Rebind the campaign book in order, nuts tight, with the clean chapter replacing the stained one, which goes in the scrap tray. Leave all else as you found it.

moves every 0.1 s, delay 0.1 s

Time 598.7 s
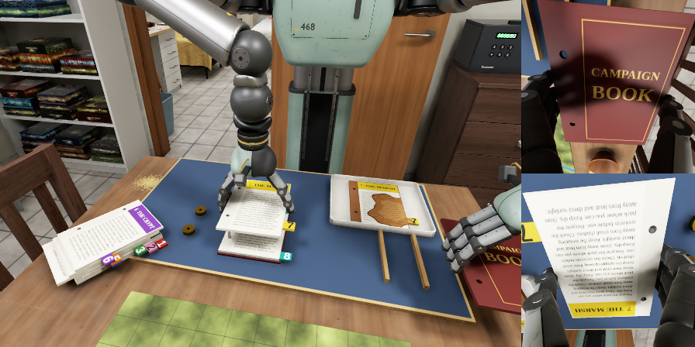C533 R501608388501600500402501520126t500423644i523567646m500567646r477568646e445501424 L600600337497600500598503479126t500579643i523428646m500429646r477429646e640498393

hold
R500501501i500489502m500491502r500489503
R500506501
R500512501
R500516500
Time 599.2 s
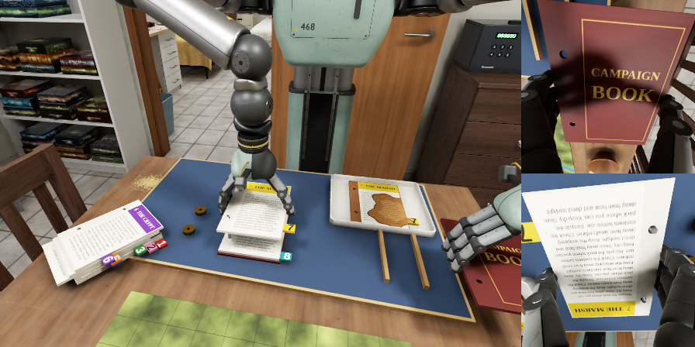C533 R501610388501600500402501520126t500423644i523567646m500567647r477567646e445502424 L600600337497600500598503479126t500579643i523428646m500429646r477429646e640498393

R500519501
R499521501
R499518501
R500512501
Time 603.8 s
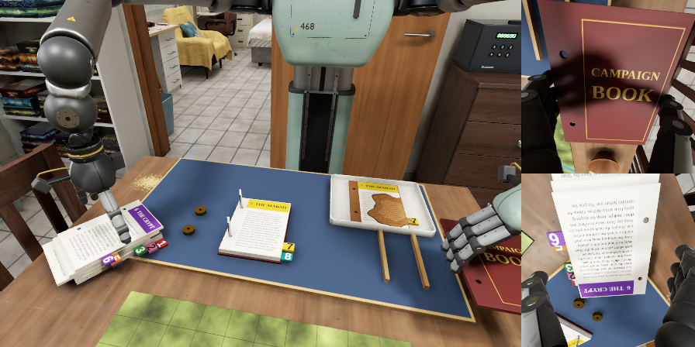C533 R424608379499600502433498575126t500411637i523587638m500587639r477587639e423504445 L599600337497600500598503479126t500579643i523428646m500429646r477429646e640497393

hold
hold
hold
hold
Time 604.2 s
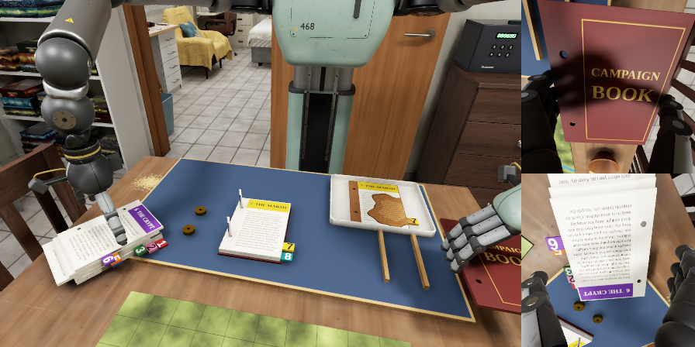C533 R423609378498600501435498576126t500411637i523587638m500587639r477587639e423504445 L599600337497600500598503479126t500579643i523428646m500429646r477429646e640497393

R501498501
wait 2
R501499501
hold
R501500502t500502502i500499501m500499501r500498502
R500504502t500506504i500495503m500495503r500494504
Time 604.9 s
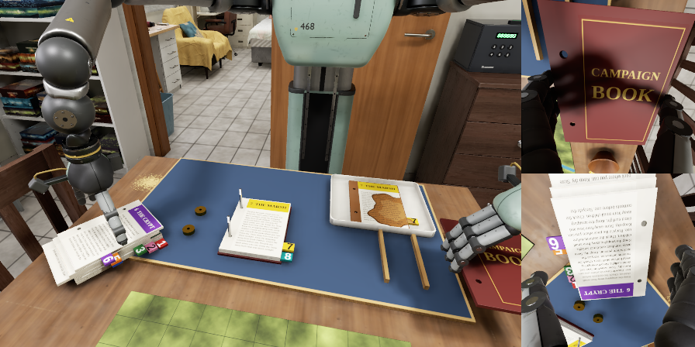C533 R423608378498600501435498576126t500411637i523587638m500587639r477587639e423504445 L599600337497600500598503479126t500579643i523428646m500429646r477429646e640497393

R499510503t500509506i500492506m500492506r500491506
R500516503t500511506i500489506m500490506r500489506
R500519502t500512505i500488506m500489506r500489505
R500516501t500512503i500488503m500488503r500488502
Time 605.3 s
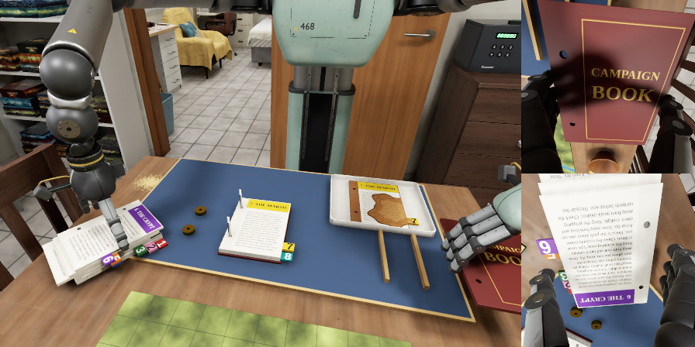C533 R423613379498600502435498576126t500419642i523580643m500580643r477579644e423506445 L599600337497600500598503479126t500579643i523428646m500429646r477429646e640497393

R500511501500500500500i500490501m500488501r500489501
Rt500499499i500494500m500495500r500500501
Rt500497500i500499502m500500502r500498502
R501501501t500504503i500497503m500498503r500495503
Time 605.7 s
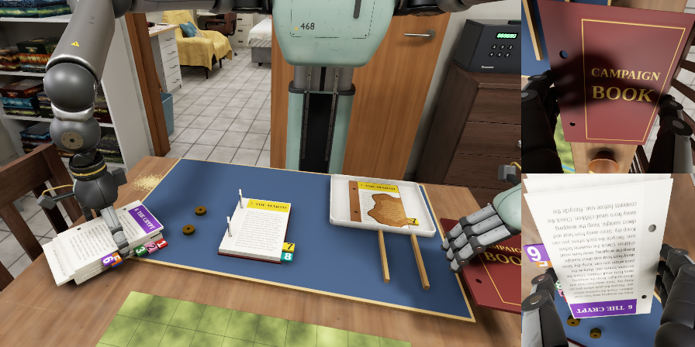C533 R423618379498600502435498576126t500424643i523570645m500570645r477571646e424509443 L599600337497600500598503479126t500579643i523428646m500429646r477429646e640497393

R500500502t500511505i500494503m500494503r500491503
Rt500510504i500492502m500492502r500492502
R500498502t500514505i500489501m500489501r500488501
R500492502
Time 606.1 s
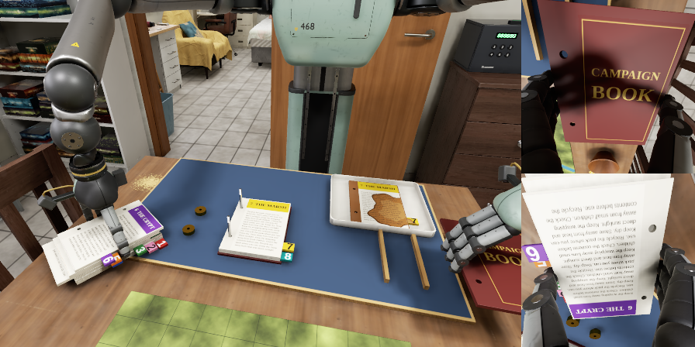C533 R423618379499600501435498576126t500424644i523569647m500569648r477569647e424509444 L599600337497600500598503479126t500579643i523428646m500429646r477429646e640497393

R502485502500499500500m500492501r500490501
R511478502500497500500i500492502r500492502
R522474503500495500500
R537473505500492500500
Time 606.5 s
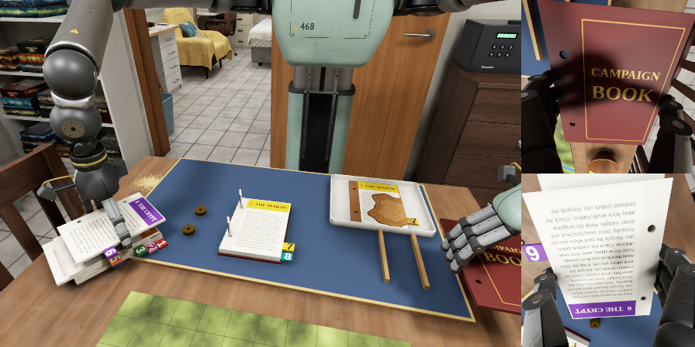C533 R426612380499600501432498573126t500423644i523567647m500567647r477568646e422506445 L599600337497600500598503479126t500579643i523428646m500429646r477429646e640497393

R548476507500489500500
R555480507500488500500e509487490
R559485507500487500500
R560492508501486500500
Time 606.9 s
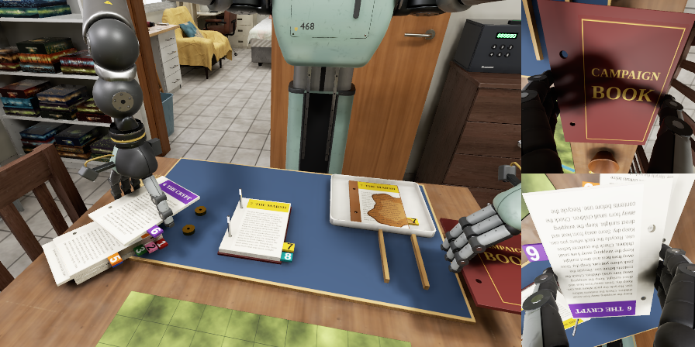C533 R447602382498600501421498561126t500423644i523567647m500568647r477568647e423500445 L599600337497600500598503479126t500579643i523428646m500429646r477429646e640497393

R560496508501486499500
R560498508500486499500
R561499508500486500500
R560499508500486500500e530497472
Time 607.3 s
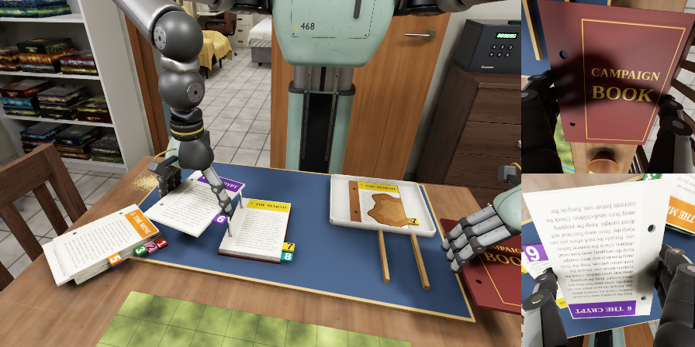C533 R473601385498600501410498543126t500423644i523567647m500568647r477568647e430498438 L599600337497600500598503479126t500579643i523428646m500429646r477429646e640497393

R558500508500486499500
R553501507500487499500
R543503506500490500500
R524508504500495500500
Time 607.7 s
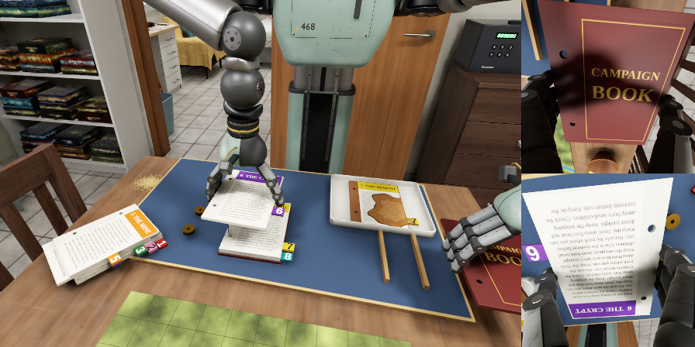C533 R498602388498600501403498524126t500423644i523567647m500568647r477568647e442498426 L600600337497600500598503479126t500579643i523428646m500429646r477429646e640498393

R508512503
R500509501
hold
hold
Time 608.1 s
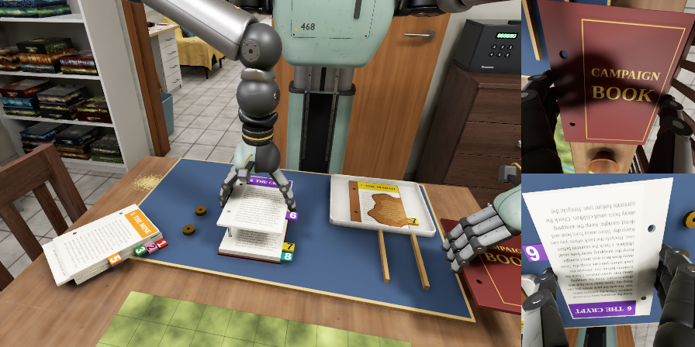C533 R502606388498600501402498522126t500423644i523567647m500568647r477568647e447500423 L599600337497600500598503479126t500579643i523428646m500429646r477429646e640498393

hold
Rt500514505i500493502r500490502
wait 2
R499499502
hold
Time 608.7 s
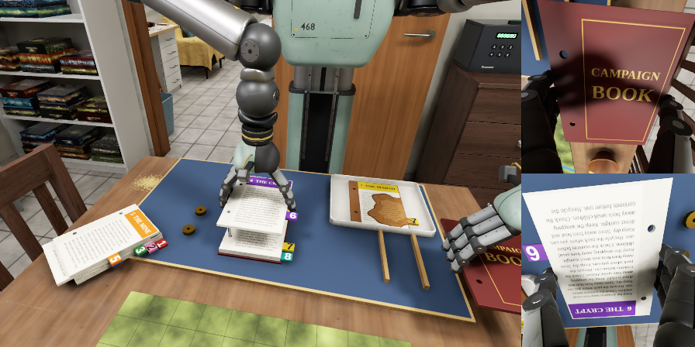C533 R502606388498600501402498522126t500423644i523567647m500568647r477567646e447500423 L600600337497600500598503479126t500579643i523428646m500429646r477429646e640498393

R499499501
hold
hold
R499500502499499499500
R499502502498499498500
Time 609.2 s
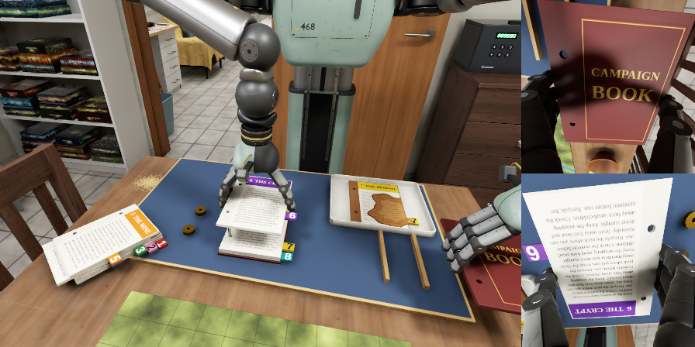C533 R501606388498600501402498522126t500423644i523567647m500567647r477567646e447500423 L600600337497600500598503479126t500579643i523428646m500429646r477429646e640498393

R499503502
R499504501
R500503501
R500501501
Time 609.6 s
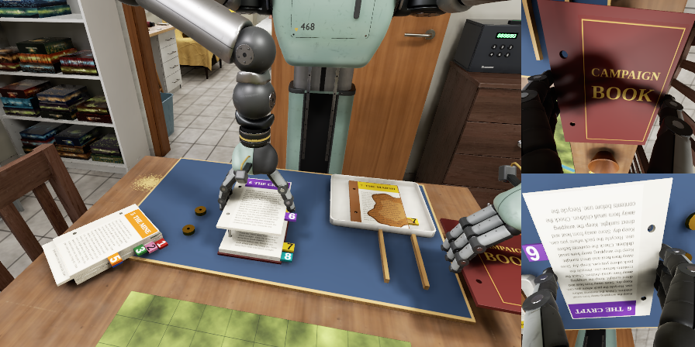C533 R501607388500600499402500521126t500423644i523567647m500567647r477567646e445502424 L599600337497600500598503479126t500579643i523428646m500429646r477429646e640498393

hold
hold
R500500501t500515505i500491502m500491502
R500506501
R500513501
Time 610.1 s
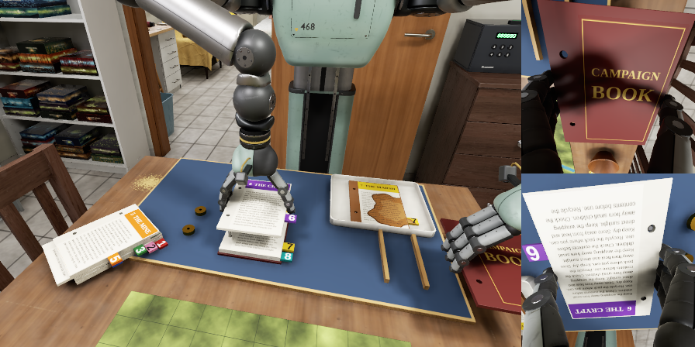C533 R501608388500600499402500521126t500423644i523567647m500567647r477567646e445502424 L600600337497600500598503479126t500579643i523428646m500429646r477429646e640498393

R500519501
R499522501
R499519501
R500513502
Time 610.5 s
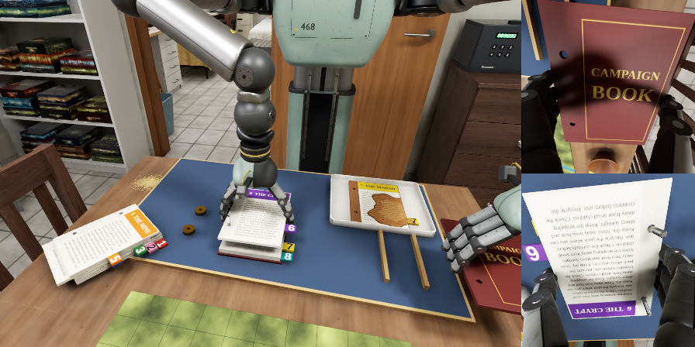C533 R501616388500600499402500521126t500423644i523567647m500567647r477567646e446507422 L600600337497600500598503479126t500579643i523428646m500429646r477429646e640498393

R500506501
R500501501
hold
hold
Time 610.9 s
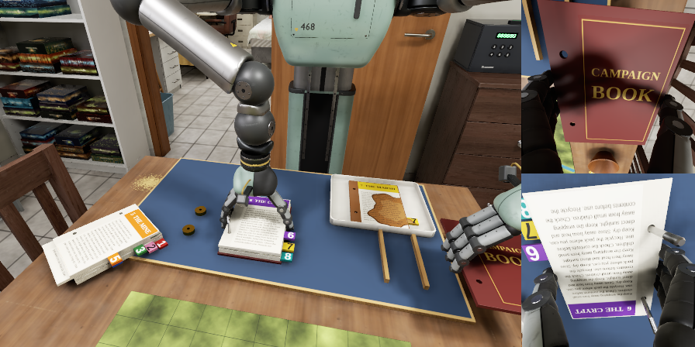C533 R501620388500600499402500521126t500423644i523567647m500567647r477567646e447510422 L600600337497600500598503479126t500579643i523428646m500429646r477429646e640498393

R500498501t500511504i500493501m500494501r500493501
Rt500504502i500498501m500498501r500498501
R500498501t500499500i500501500m500501500r500501500
R500497501
R500491501i500501500m500501500r500501500
R500482502t500499499
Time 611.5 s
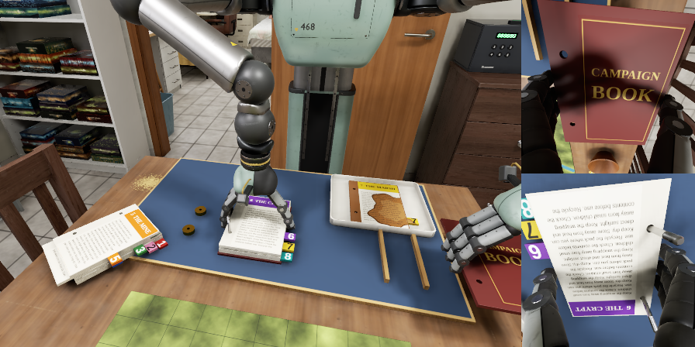C533 R501620388500600499402500521126t500421643i523568647m500568647r477568646e447509422 L600600337497600500598503479126t500579643i523428646m500429646r477429646e640498393

R500469502t500498498i500505500m500505500r500504500
R496459501500501500500t500495497i500509498m500509498r500509498
R479463499500505500500t500492495i500511496m500511496r500511496
R460474496500509500500t500490494i500511494m500511494r500512494
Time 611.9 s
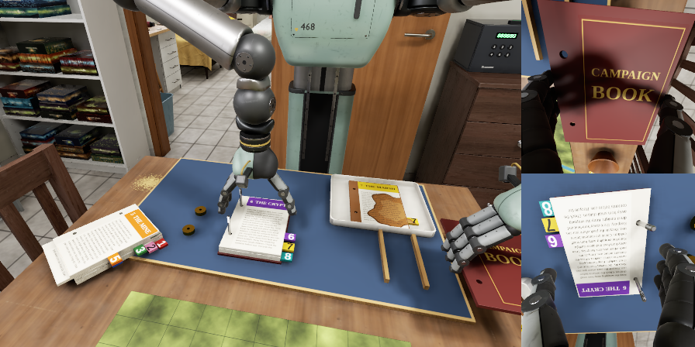C533 R501607388500600499402500521126t500420642i523574646m500574646r477573646e444502424 L600600337497600500598503479126t500579643i523428646m500429646r477429646e640498393

R446487494500513500500t500491494i500510494m500510494r500510494
R440497494501514500500t500495496e474498524
R438501493501514500500t500498499e477500523
R439501493500515500500t500501500e480503521
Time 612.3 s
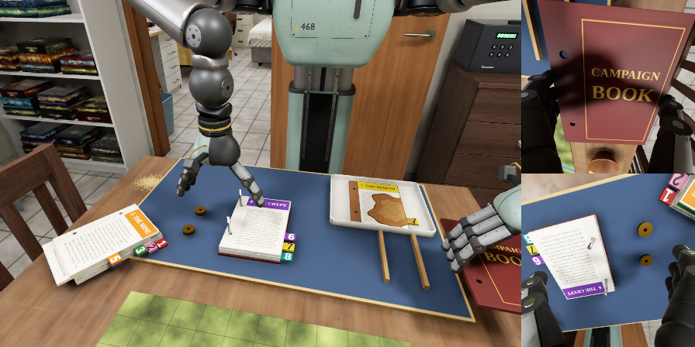C533 R479601386500600499408500538126t500411636i523585640m500586640r477586639e432498435 L599600337497600500598503479126t500579643i523428646m500429646r477429646e640498393

R439502494500515501500e484504518
R439505494500514501500e488506514
R439509494500514501500e492509509
R441513494501514501500t500499500e495509505
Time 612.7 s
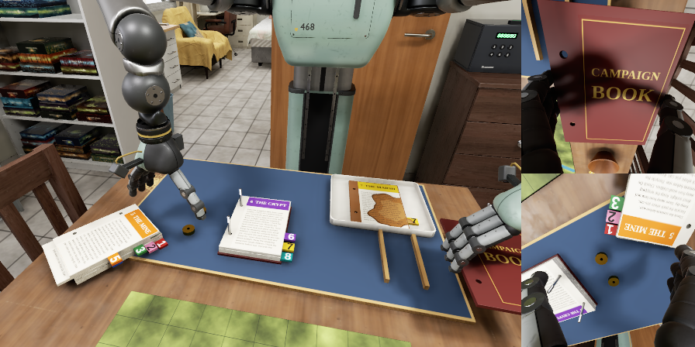C533 R452602382499600500418500558126t500412637i523587639m500587639r477587639e424500444 L599600337497600500598503479126t500579643i523428646m500429646r477429646e640498393

R447515494500513501500e499510500
R456513495500511501500
R468509497500508501500
R480506498499505500500
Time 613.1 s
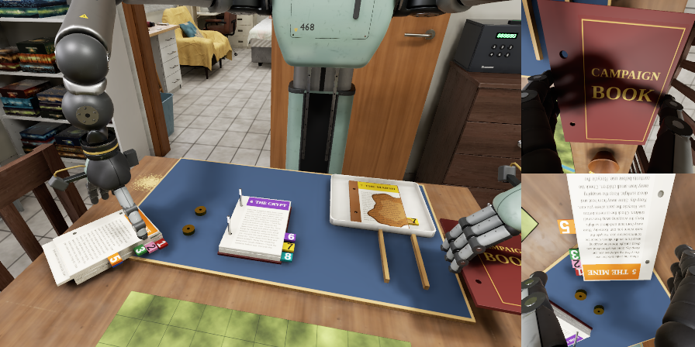C533 R431608380499600501430499571126t500411636i523587639m500587639r477587639e422504446 L599600337497600500598503479126t500579643i523428646m500429646r477429646e640498393

R491502500 Lt500479507
hold
R501499501500500501500
hold
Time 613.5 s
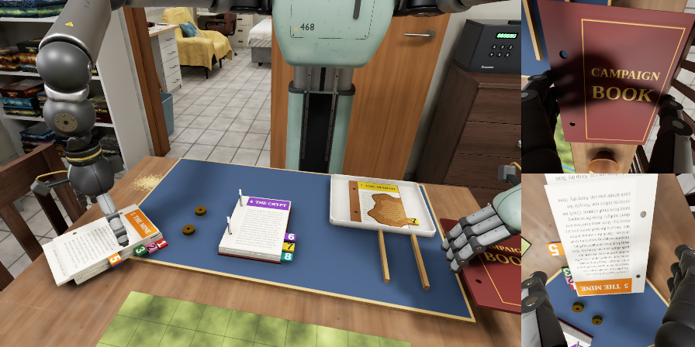C533 R423610379499600501434499575126t500411636i523587639m500587639r477587639e422505446 L599600337497600500598503479126t500579644i523428646m500429646r477428646e640498393

Rt500502502i500497502m500496502r500498501
R501504501t500506504i500494504m500493504r500495504
R501510501t500509506i500490506m500490506r500491506
R501515501t500511507i500489506m500489506r500489507
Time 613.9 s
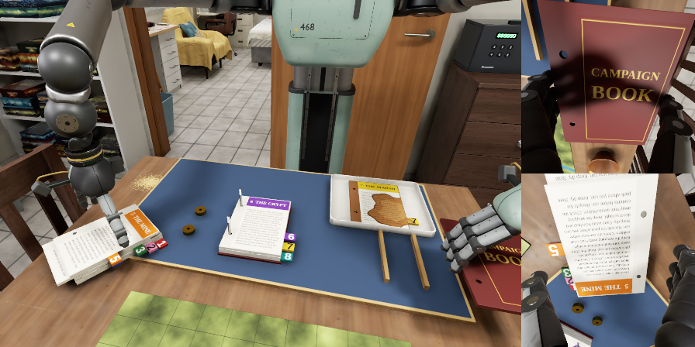C533 R423611379499600501434499576126t500412638i523584641m500584641r477585640e422506446 L599600337497600500598503479126t500579644i523428646m500429646r477428646e640498393

R501518501t500512505i500488504m500489504r500488505
R501516502t500513503i500488502m500489502r500488502
R501510502t500510502i500493501m500493501r500489501
R501504501500500500500t500499500i500499501m500499501r500500501
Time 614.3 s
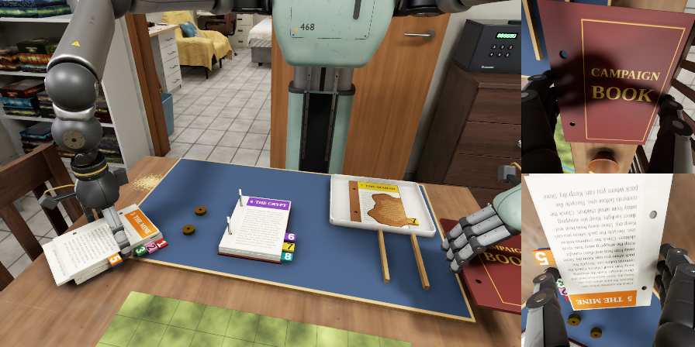C533 R423619379499600501434498576126t500426644i523571646m500571646r477572646e423510444 L599600337497600500598503479126t500579644i523428646m500429646r477428646e640498393

Ri500496502m500496502r500498502
Rt500505503i500492503m500492503r500494503
R500500501t500511504i500491503m500491503r500491503
R500499502r500493502
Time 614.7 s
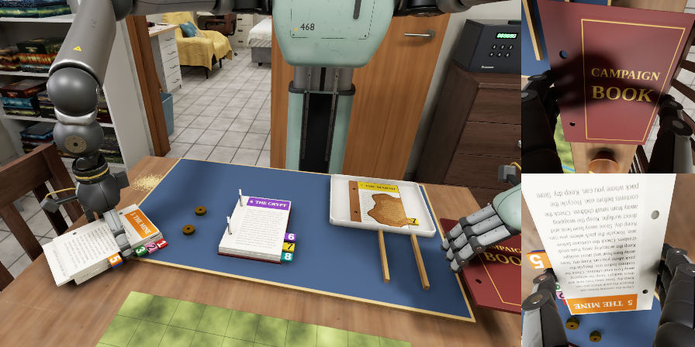C533 R423620379498600501435498576126t500423644i523571646m500571646r477571647e424510443 L599600337497600500598503479126t500579644i523428646m500429646r477428646e640498393

R500498502t500515505i500489501m500489501r500490501
R500492501
R502485501i500491501m500491501
R511476502500498500500r500493502
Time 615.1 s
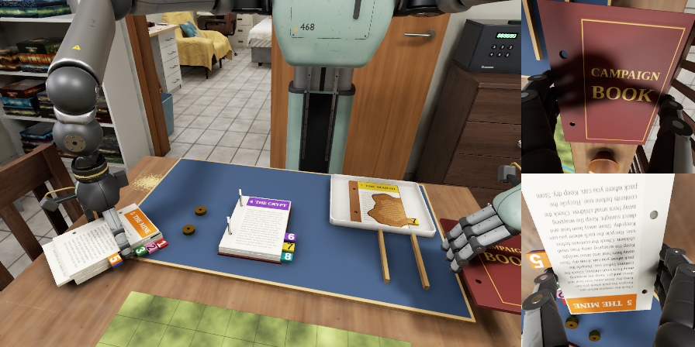C533 R423619379499600501434498575126t500424644i523568646m500568646r477568647e423510444 L599600337497600500598503479126t500579644i523428646m500429646r477428646e640498393

R521472505500496500500
R535470507500492500500
R547470508500489500500
R554477509500488500500
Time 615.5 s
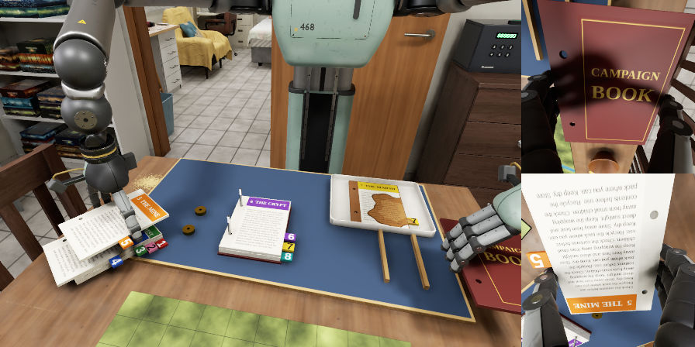C533 R429610380499600501431498572126t500424644i523568646m500568646r477568646e422504447 L599600337497600500598503479126t500579644i523428646m500429646r477428646e640498393

R558486510500487500500e510489488
R561493510500486500500
R561497510501485500500
R561499510501485500500
